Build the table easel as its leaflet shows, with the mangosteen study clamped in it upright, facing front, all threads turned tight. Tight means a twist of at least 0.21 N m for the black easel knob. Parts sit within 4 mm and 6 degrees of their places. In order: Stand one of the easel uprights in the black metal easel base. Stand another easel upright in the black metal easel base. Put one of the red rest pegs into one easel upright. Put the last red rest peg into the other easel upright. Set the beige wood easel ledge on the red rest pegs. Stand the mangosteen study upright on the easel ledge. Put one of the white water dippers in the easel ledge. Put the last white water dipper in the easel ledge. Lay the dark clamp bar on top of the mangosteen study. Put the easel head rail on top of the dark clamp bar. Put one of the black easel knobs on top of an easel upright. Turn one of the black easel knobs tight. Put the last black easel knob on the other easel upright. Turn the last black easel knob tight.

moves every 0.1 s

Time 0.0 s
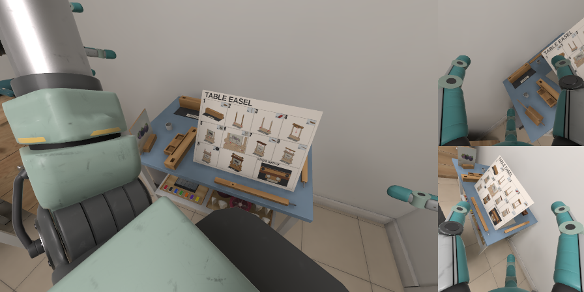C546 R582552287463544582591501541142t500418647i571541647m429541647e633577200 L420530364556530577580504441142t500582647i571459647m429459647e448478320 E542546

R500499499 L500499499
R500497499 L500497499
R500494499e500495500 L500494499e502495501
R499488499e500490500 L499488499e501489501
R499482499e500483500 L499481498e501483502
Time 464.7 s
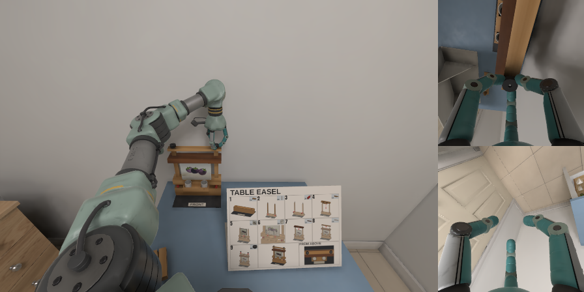C531 R653574229547588511459510591051t500467646i529516647m471517646e621538153 L495594411500600501438499578020t500516645i515488646m483492646e448551360 E548531

L500498498500529500500i476518483m527507485
L499498498500529500500
L500498498500529501500i477519483m528506485
L500498498501529501500i478520483m529505484
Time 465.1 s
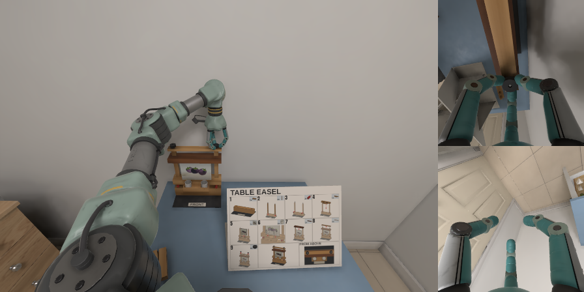C531 R653574229547587511459510591051t500467646i529516647m471517646e621538153 L495594411500600501467499594020t500516645i514487646m482493646e449552360 E548531

L500498498501528501500
L499498498500523500500i479522483m530503484
L499498498500517500500
L499498498500512500500t499482490i480523483m531501484
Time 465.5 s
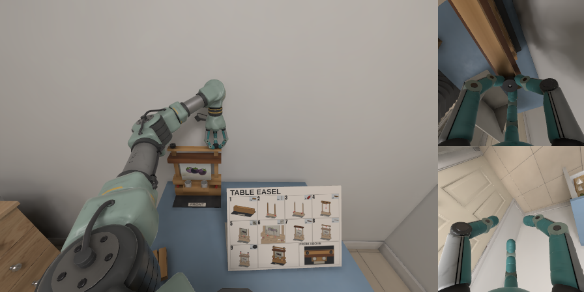C531 R653574229547587511459510591051t500467646i529516647m471517646e621538153 L495594411500600501494499600020t500516645i513487646m482493646e449553360 E548531

L499498498500511500500
L499498498500510500500
L499498498500510500500t499482490i480524483m532500484
L499498498500499500500
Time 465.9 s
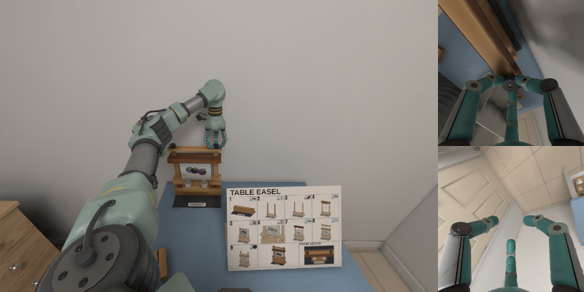C531 R653574229547587512459510591051t500467646i529516647m471517646e621538153 L495594411500600501505499600021t500516645i513486646m482493646e449554360 E548531

Lt499482490i481525483m533499483
hold
hold
hold
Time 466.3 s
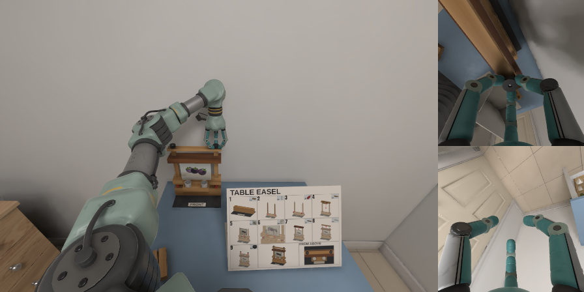C531 R653574229547587512459510591051t500467646i529516647m471517646e621538153 L496594411501600501501499600021t500516645i514487646m483491646e449554360 E548531

L499498500t499482490i482525483m532502482
L499498502
L500498504t499480489m524511485
L500498505t499480489m521513487
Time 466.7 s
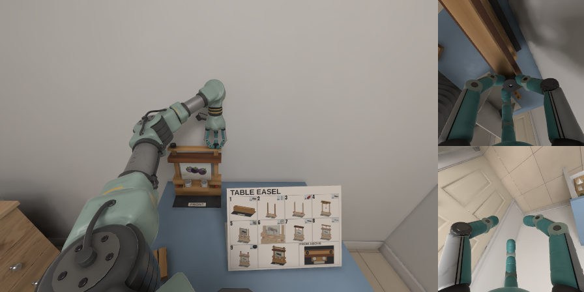C531 R653574229547587512459510591051t500467646i529516647m471517646e621538153 L496594412500600501501499600021t500517646i514489645m490483645e450554360 E548531

L499498506
L499498505t499480489m520514487
hold
hold
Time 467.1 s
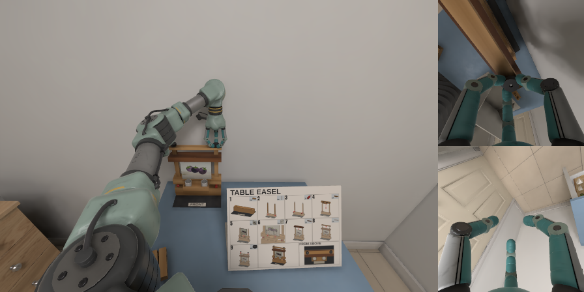C531 R653574229547587512459510591051t500467646i529516647m471517646e621538153 L496594414500600501501499600020t500517646i514489645m489485645e452554361 E548531

Lt499479489m520515487
L499498499
L499498498t499479488m519516487
hold
L499498498t499479488m519517487
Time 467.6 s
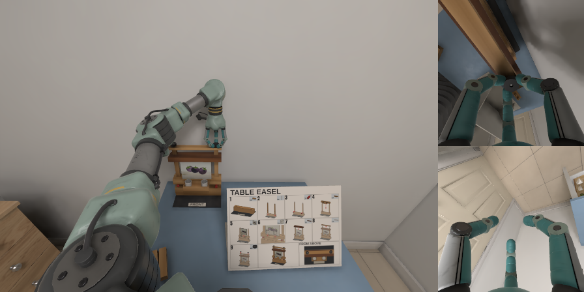C531 R653574229547587512459510591051t500467646i529516647m471517646e621538153 L496594414500600501501499600020t500518646i514489645m489485645e452554361 E548531

hold
Lt499478488i483523485m518517488
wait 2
Lt500488495i490510494m509509495
Lt500499500i499500500m501500500
Lt500501500i501499500m499499500
Lt500503500i503500500m498499500
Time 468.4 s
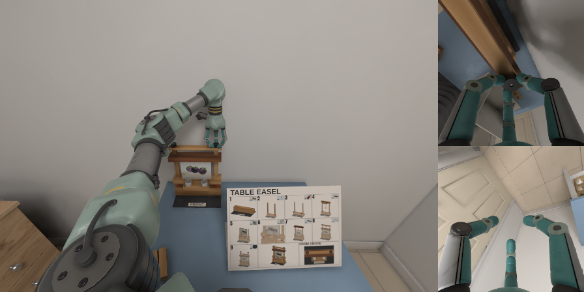C531 R653574229547587512459510591051t500467646i529516647m471517646e621538153 L495594414500600501501499600024t500520647i514487646m487485646e451554361 E548531

L500499499t500504499i504500499m497499499
Lt500508500i508498500m492498500
Li510497500m490499500
Li508498501m492501501
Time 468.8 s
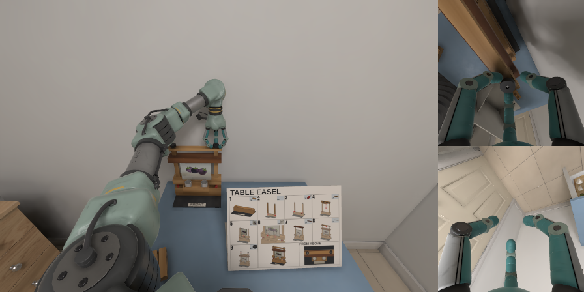C531 R653574229547587512459510591051t500467646i529516647m471517646e621538153 L496594414500600501502499600038t500528647i523486646m479483646e451554361 E548531

Lt500502500i504499501m495502501
hold
L499495498
L499490498
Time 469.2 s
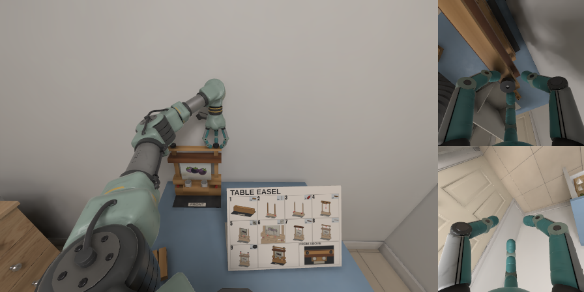C531 R653574229547587512459510591051t500467646i529516647m471517646e621538153 L496594414500600501502499600042t500529646i525485647m476485647e451554361 E548531

L499482495502500500500t500509500i508496500m492496500
L498474489504500499500t500514500i512493500m487493500
L495473479507500498500i511494500
L492479468511500497500
